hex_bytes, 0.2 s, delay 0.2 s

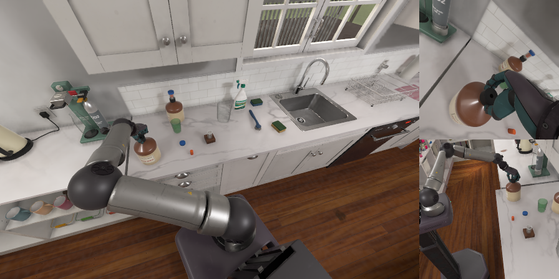R -389 648 556, 0 100 1, -12 -1 99, 31, tips 6 23 123, 25 67 124, 8 72 125, -10 43 56, -22 42 51. Base. Camera 833, 0 76 65, 100 0 0

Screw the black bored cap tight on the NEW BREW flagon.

7FA80A7E2800800800CCA77367F87382789B8278168DB841800800800800800800800800800
